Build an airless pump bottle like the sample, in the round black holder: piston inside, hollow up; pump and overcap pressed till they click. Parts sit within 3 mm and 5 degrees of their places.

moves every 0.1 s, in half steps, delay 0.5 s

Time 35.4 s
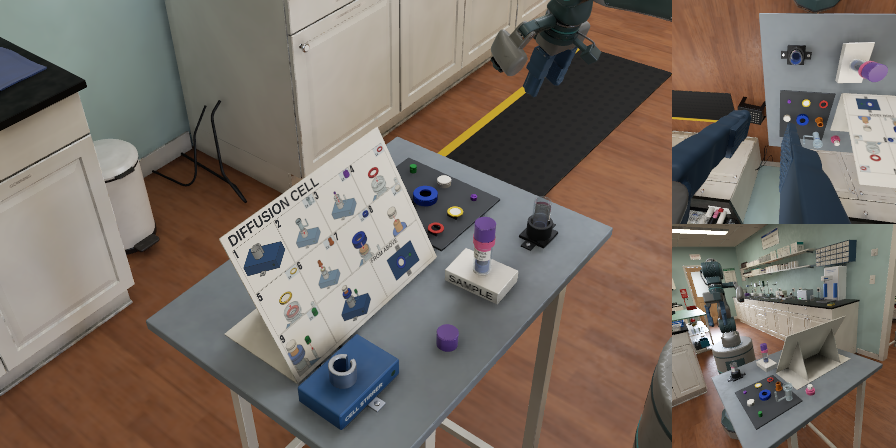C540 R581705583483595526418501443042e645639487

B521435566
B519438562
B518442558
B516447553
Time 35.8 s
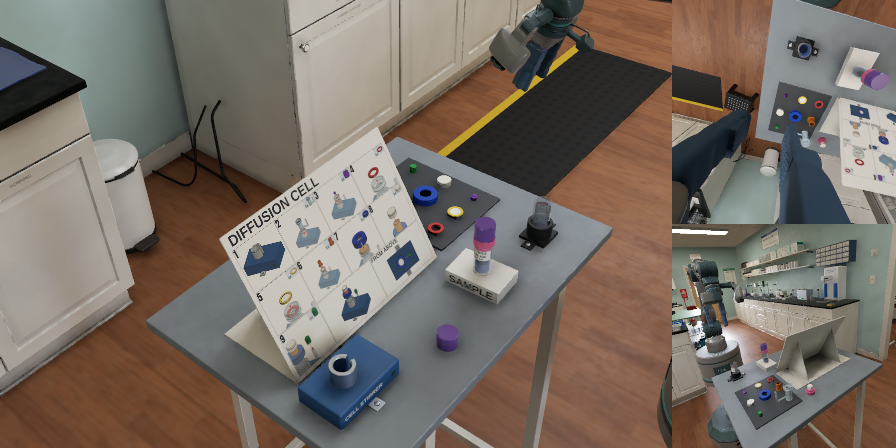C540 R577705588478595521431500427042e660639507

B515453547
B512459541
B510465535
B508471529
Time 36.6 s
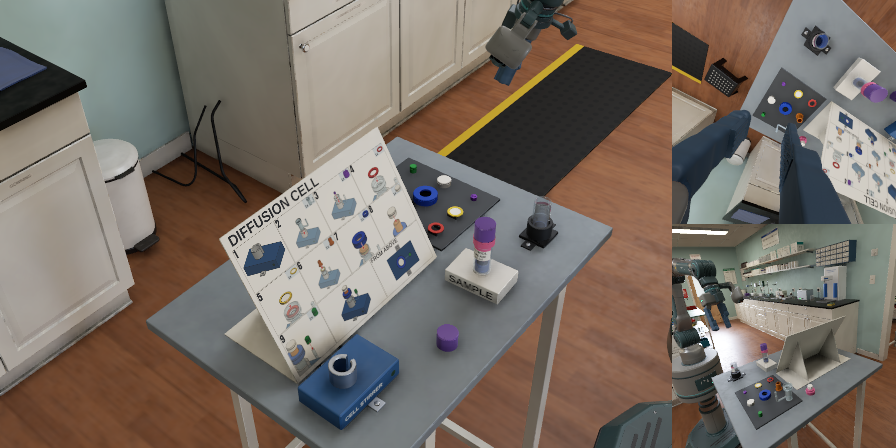C540 R569705593472595513457500410042e673639544

B501483518
B503467534
B505453548
B506444557
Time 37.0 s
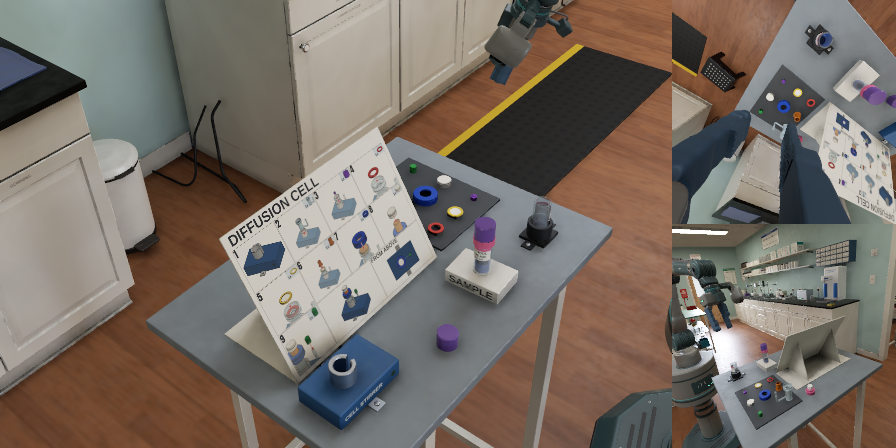C540 R567705594472595512463500407042e674639551

B506441561
B506443560
B506451552
B504463539
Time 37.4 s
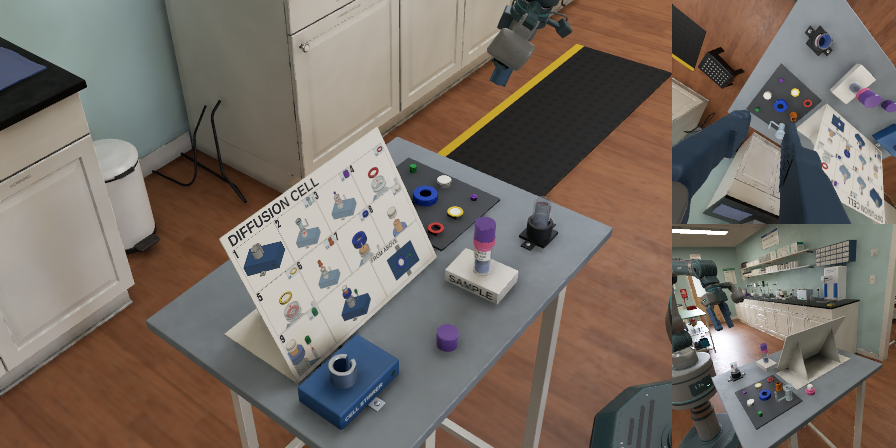C540 R567705592471595510469501405042e676639557

B502478522
B502488511
B505485515
B509473530
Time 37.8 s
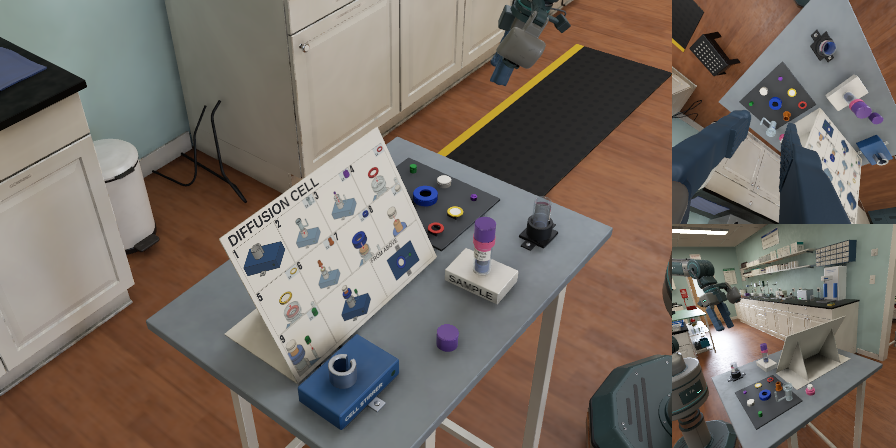C540 R567705592470595505485500401042e680639574

B514458546
B518449557
B521444562
B520445560
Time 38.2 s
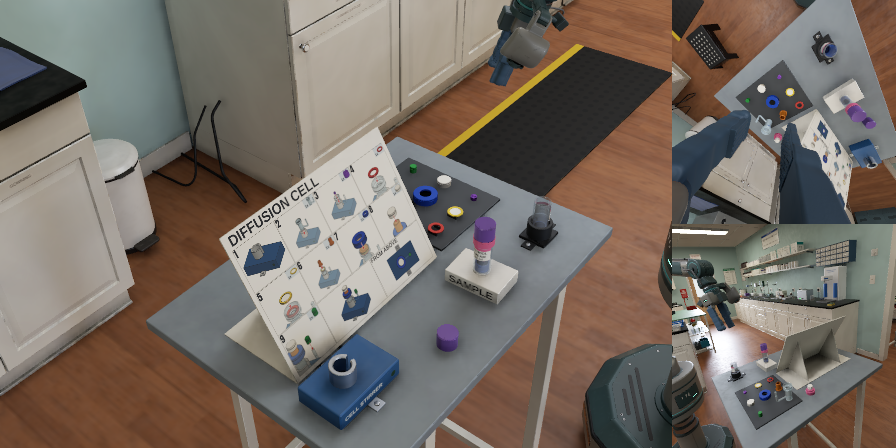C540 R566705591469595503492500400042e681639583

B517451553
B513462541
B508476526
B504489512
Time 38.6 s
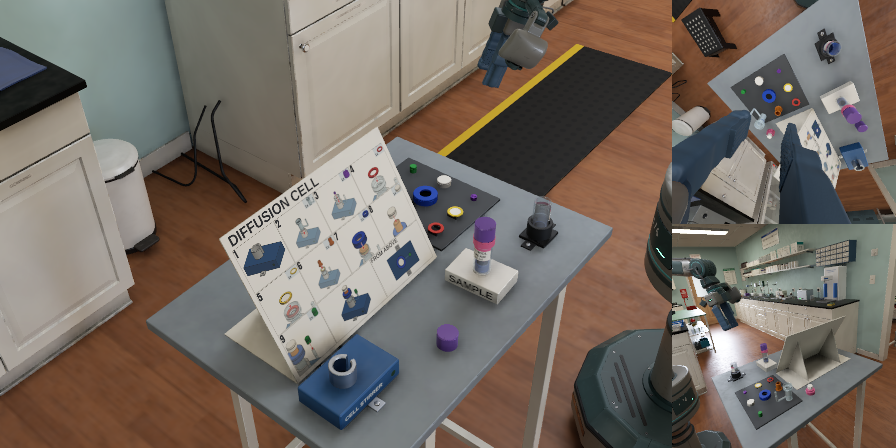C540 R561705590469595499505500400042e677639595

B504491510
B508483519
B514471533
B519460545
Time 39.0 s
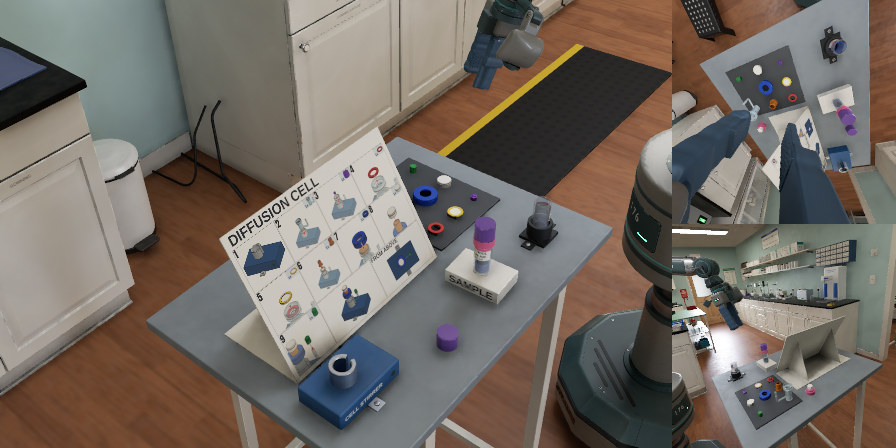C540 R557705588470595494519500402042e670639610

B524452554
B527446561
B530441566
B531439570
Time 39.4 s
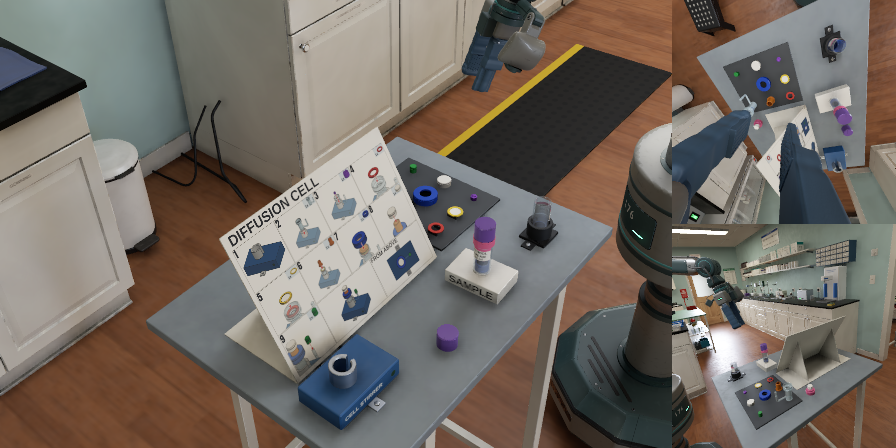C540 R555705586470595493524501403042e667639614

B531439570
B530441567
B527445562
B524451555
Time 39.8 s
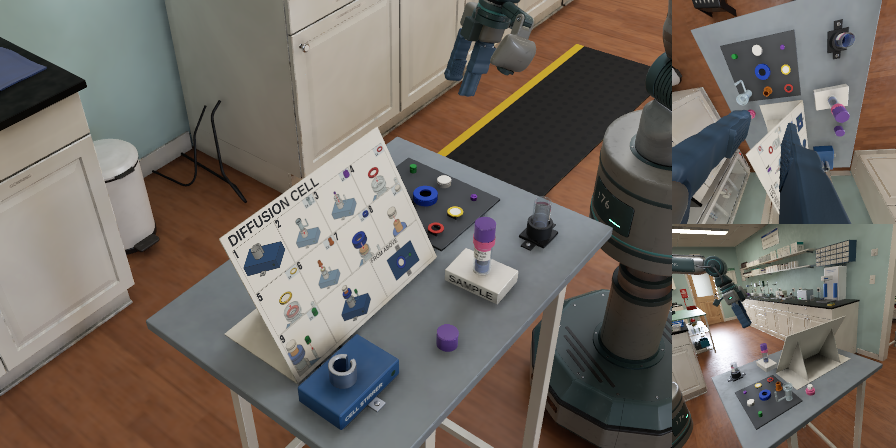C540 R548705582471595489539500408042e655639625

B520459545
B515469534
B509480522
B504491510
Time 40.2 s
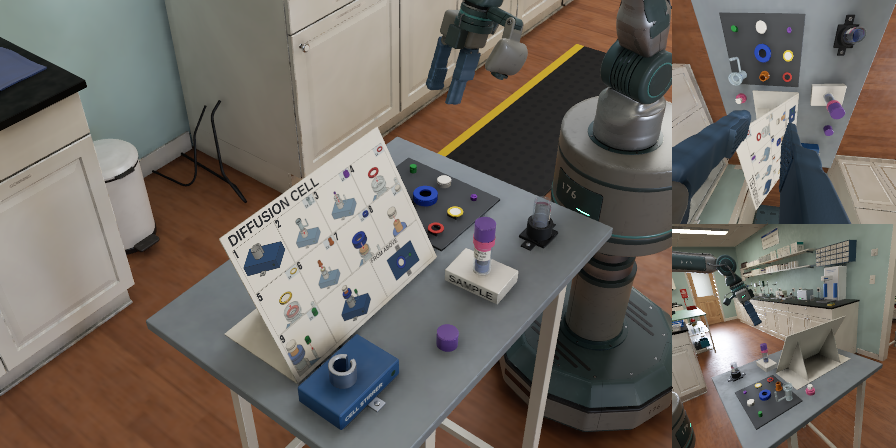C540 R540705575474595483556500417042e638639638

hold
hold
hold
hold
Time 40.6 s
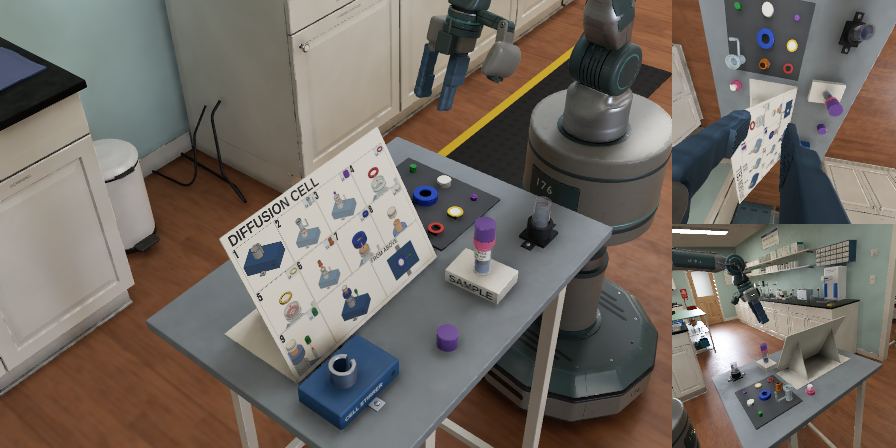C540 R536705570477595480565500424042e624639645

E500508
E500531
E500565
E500599
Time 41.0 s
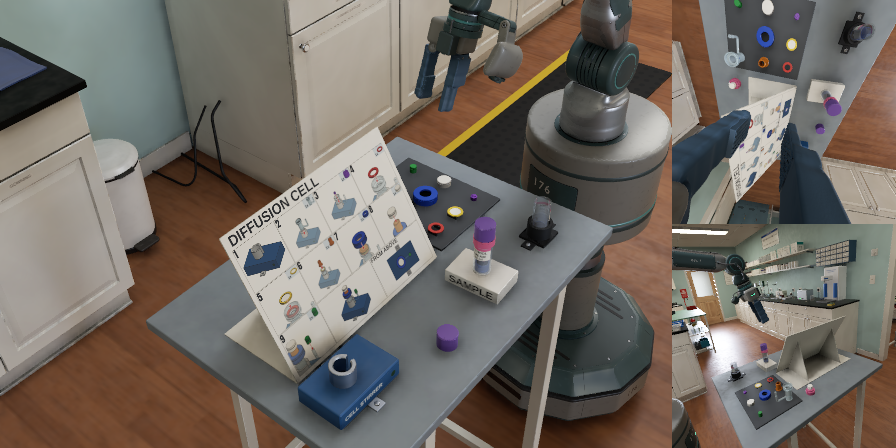C540 R537705569477595480566500425042e622639646

E500624
E500633
E500624
E500599
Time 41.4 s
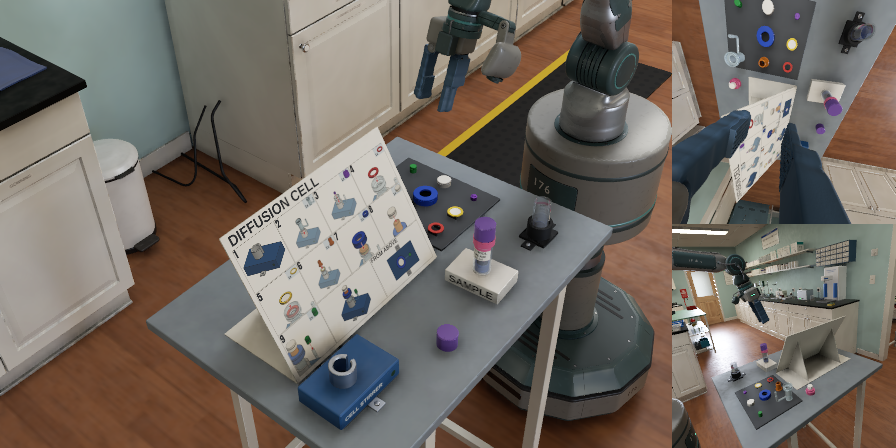C540 R536705569477595480566500425042e622639646

E500562
hold
hold
hold
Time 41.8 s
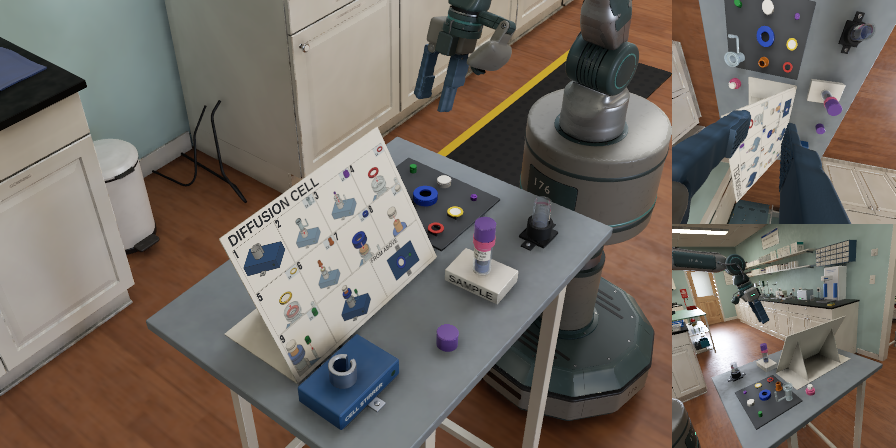C540 R536705569477595480566500425042e622639646

hold
hold
hold
R493510507500496500500
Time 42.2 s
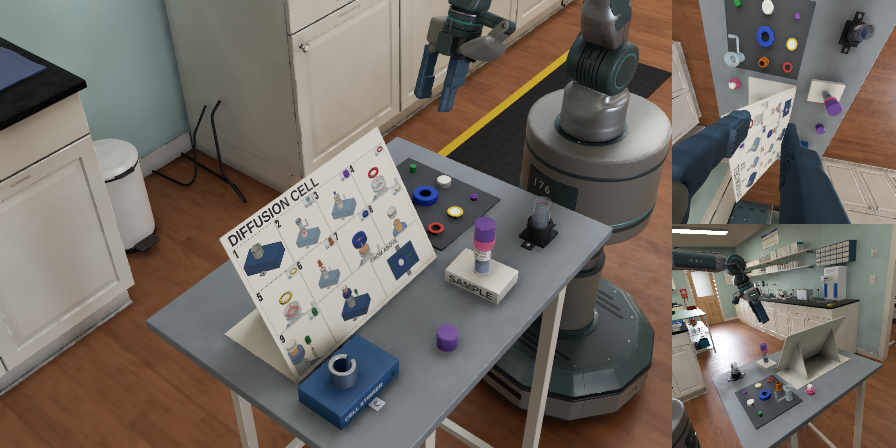C540 R536705569477595480566500425042e622639646

R483528517500492500500
R467552533500484500500
R456568549500476500518
R449576562500470500500
R447576566499466501500
R446570564498462501500
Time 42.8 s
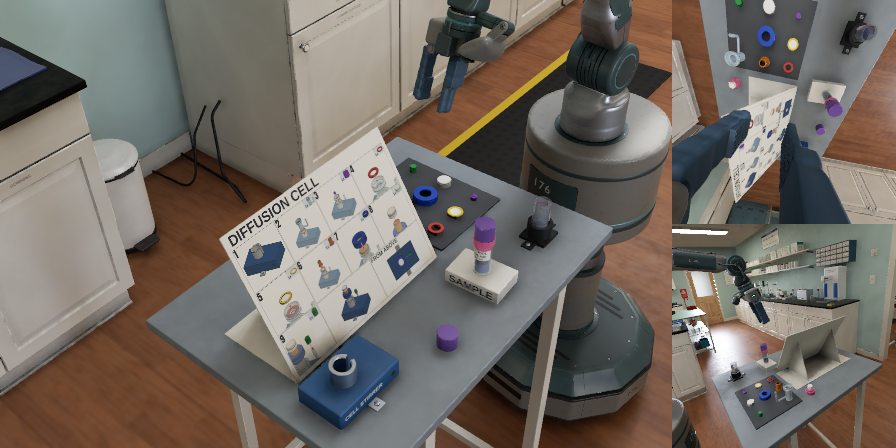C540 R536706570477595480567500426042e622639646

R444562559501460502500
R444558550501460502500
R443558542501462502500
R444556537500462500500
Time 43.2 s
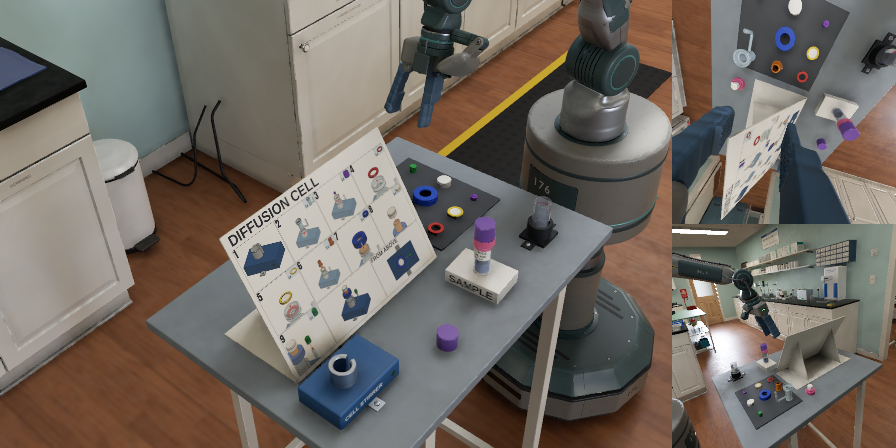C540 R526721580482595476580500439060e617640646

R442556528500460500500
R442560515501460502500
R444564505500462502500
R449570490500462502500
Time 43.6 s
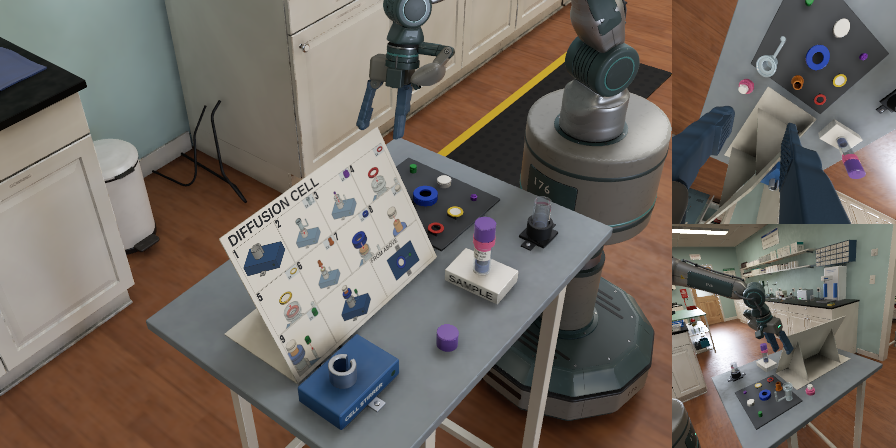C540 R514734591489595471593500464060e606643646

R453576482500462502500
R460588479500464502500
R467592483500468502500
R482574489500478502500
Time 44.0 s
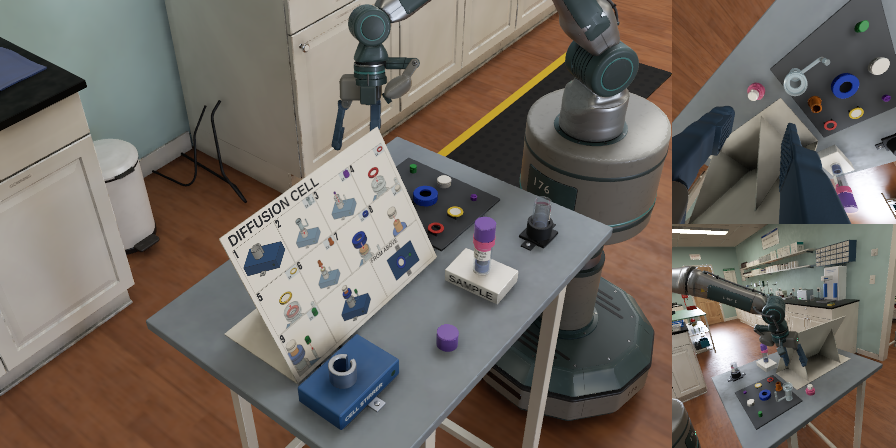C540 R502747596498595469600500492060e590651645

R493546496500488502500
R500520500
R499508502
hold
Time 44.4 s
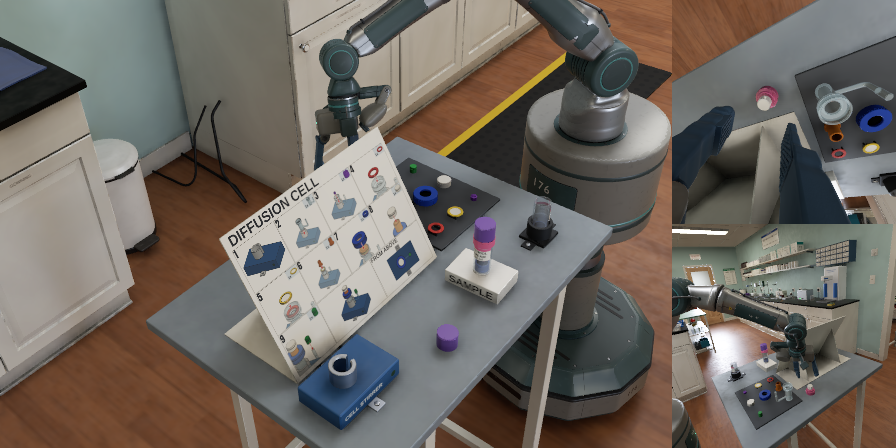C540 R492764593506595470598499519060e573664640

R502500501500500500500
hold
hold
R502496499
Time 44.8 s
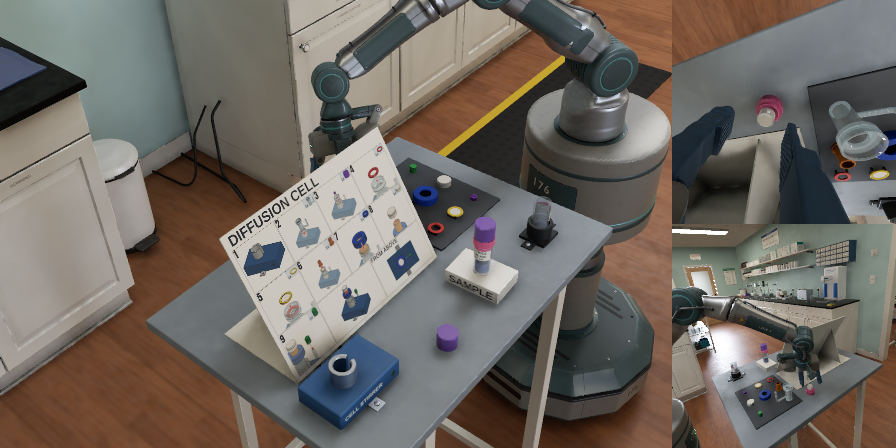C540 R490774592508595470596500527060e567671638

hold
hold
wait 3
R504496499
hold
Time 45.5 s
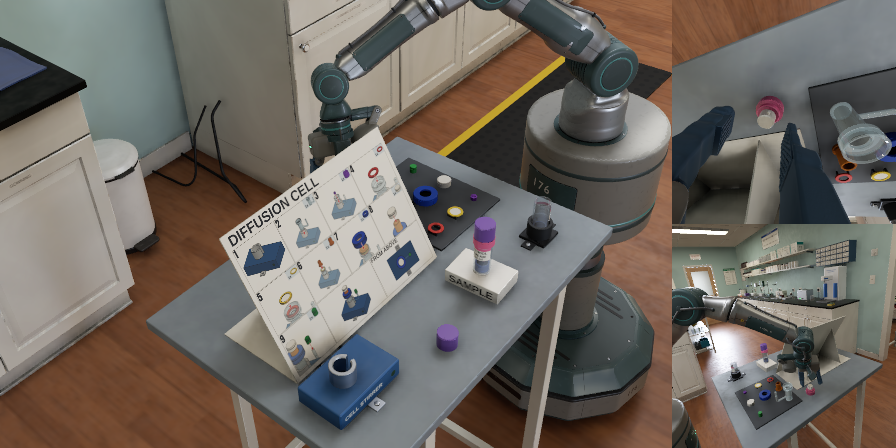C540 R489774592508595470596500527060e566672638

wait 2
R502508499
R501520496
R501536496
R499542498
R499538498
R501528498
R502512499
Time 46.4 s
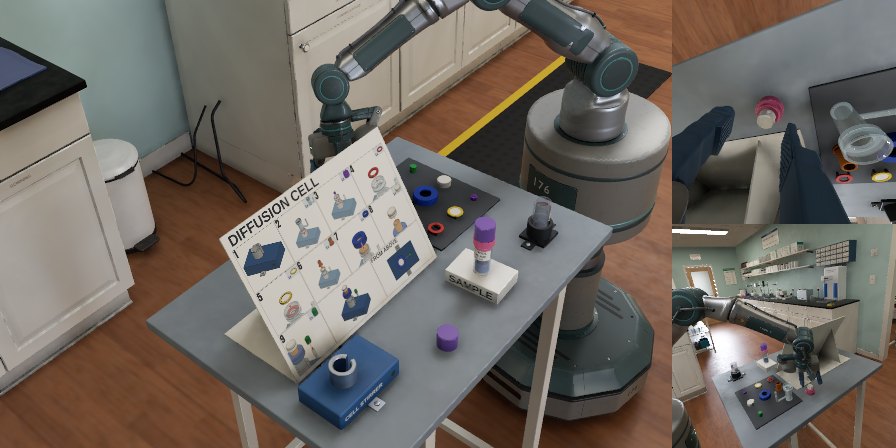C540 R490775592508595470596500527060e566672638

hold
R502498501
hold
R502498501500500500460
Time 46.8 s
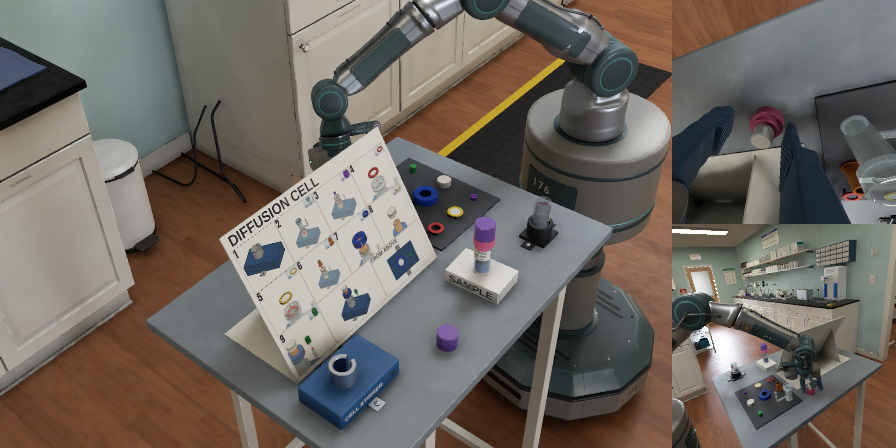C540 R489784591509595470596500527060e563676636

R504496501500500500460
R504496501500500500460
hold
hold
R502498499
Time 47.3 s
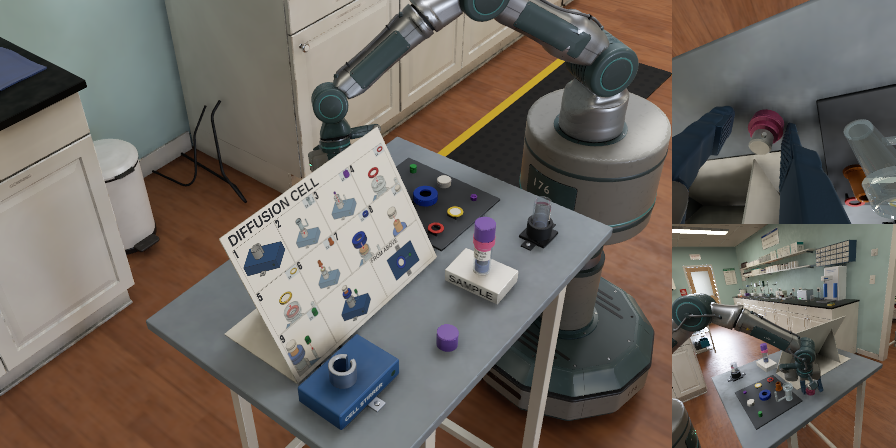C540 R489785591508595470596500527060e563677636

R502498499500500500460
R504500499500500500490
R504502499500500500490
R504504499501500498490
R504504499501500498490
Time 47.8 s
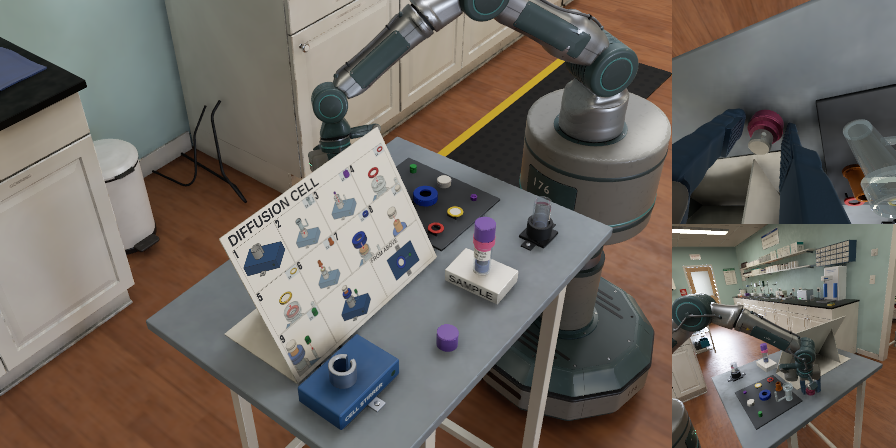C540 R489785591508595470596500527041e563677636

hold
hold
hold
hold
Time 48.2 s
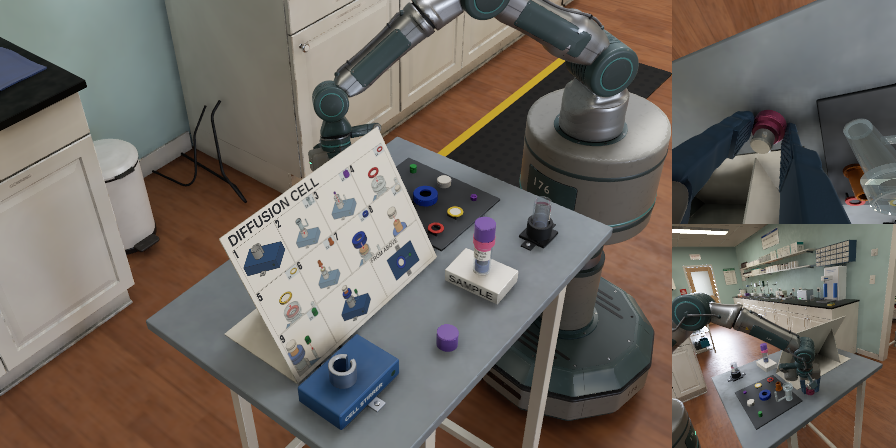C540 R488784591507595470596501526038e563676636

R506486500
R508466502
R513438506502500499490
R520410510500502500472
R527416514500504500500
R520456512
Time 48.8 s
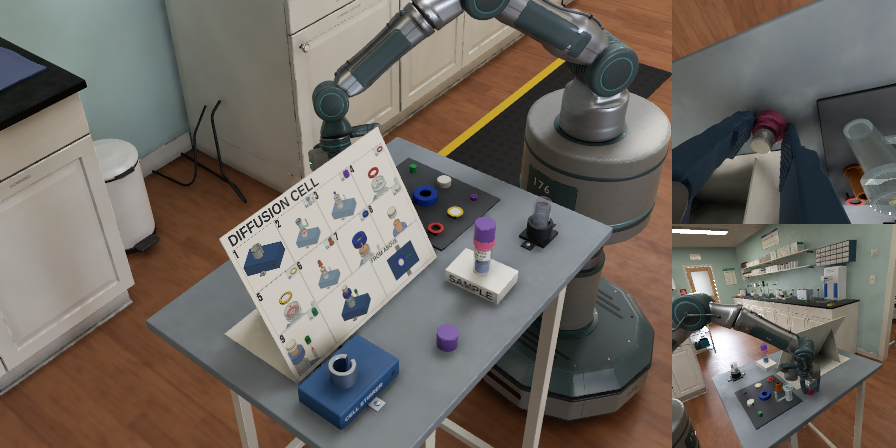C540 R488784591507595470596501526038e563676636

hold
R501500498
hold
hold
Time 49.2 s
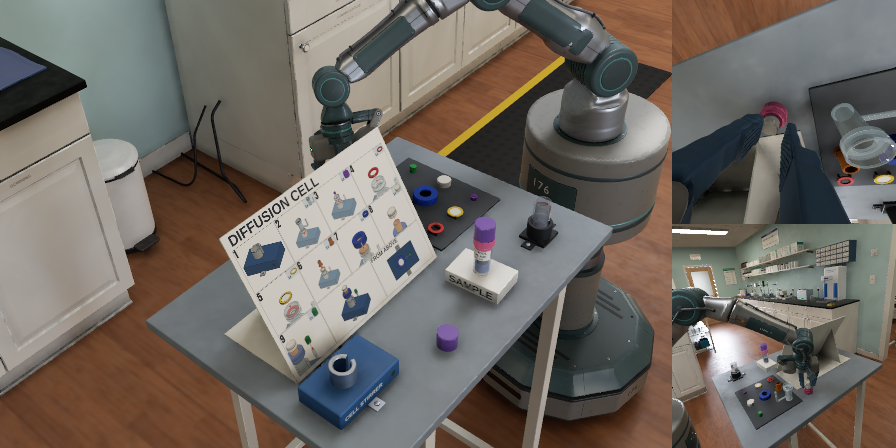C540 R490773592508595470597500526021e568670638

R502498499502494500540
R499502496506488502540
R498510493507484504540
R498518491507482504540
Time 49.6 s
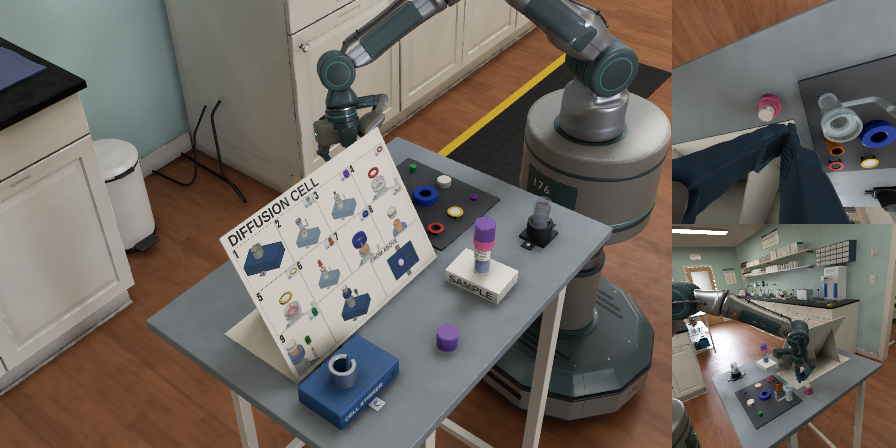C540 R492768593508595470597500524000e570667639

R501528492508480503520
R498538493507482503500
R498544495506488502500
R501544498
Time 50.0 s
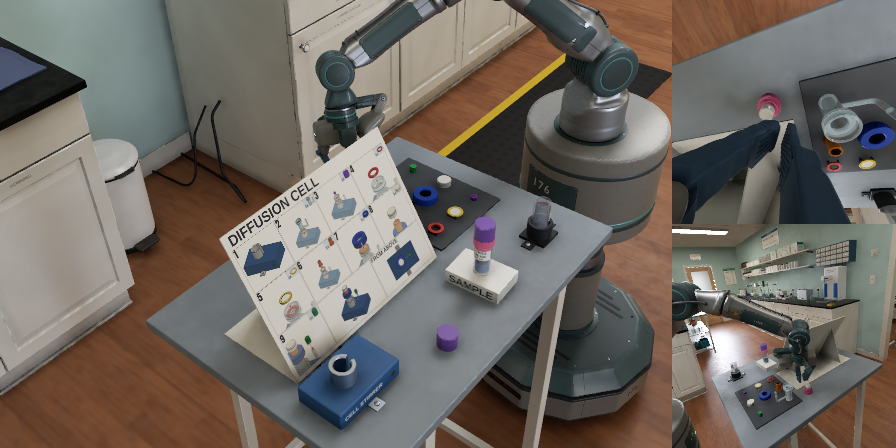C540 R492768593508596472596500528019e570668638

R501540498
R500536500
R500526500
R503516499
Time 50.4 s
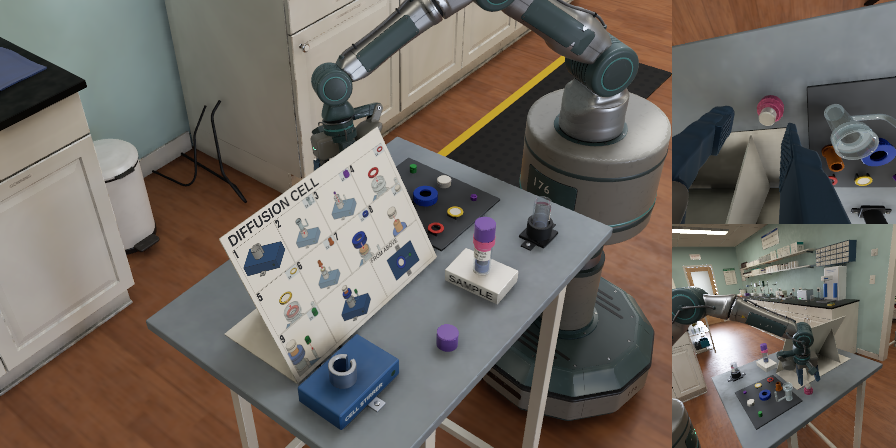C540 R491774591510597478591500541060e567672635

R503506499
hold
hold
R504500500
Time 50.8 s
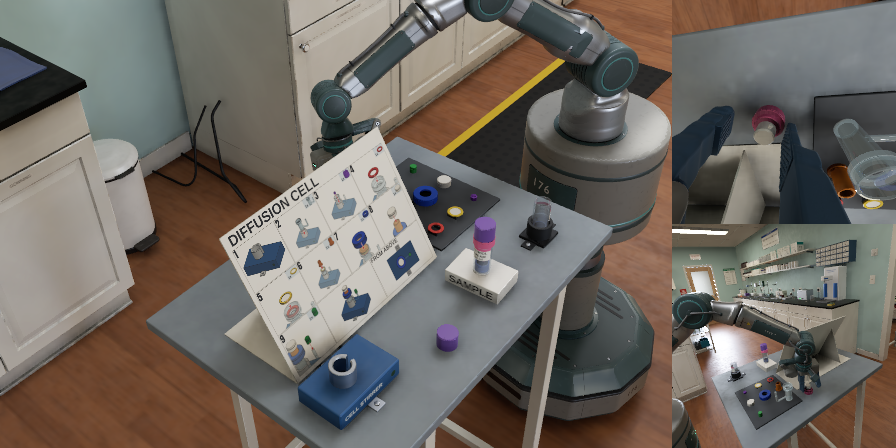C540 R491783591510597480590500543060e564676634

R504502500499500502460
R504502500499500502460
R504502500500500500460
R504502500501500498460
R504502500501500498490
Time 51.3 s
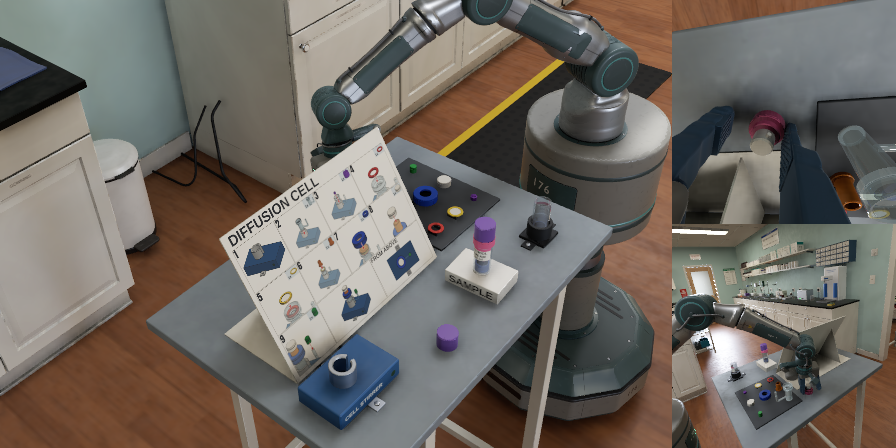C540 R491785591510597480590500543060e563677633

R504502500500500500490
R504502500500500500490
hold
hold
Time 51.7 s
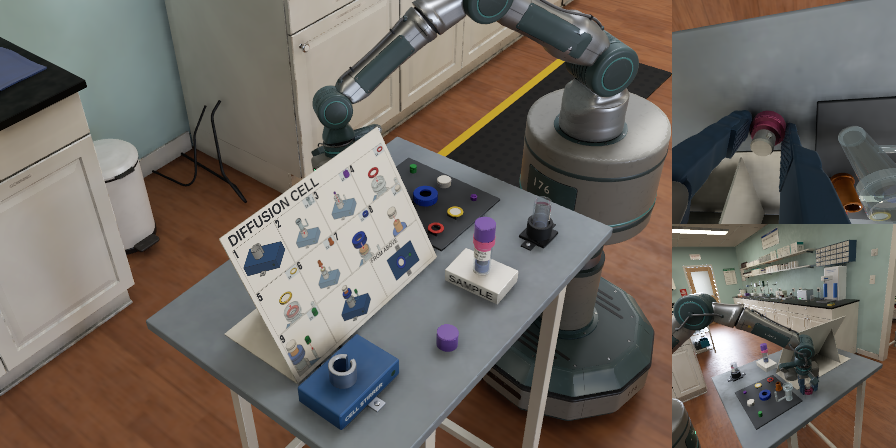C540 R491786591509597479590501543041e563677633

hold
hold
R504484500
R506462501
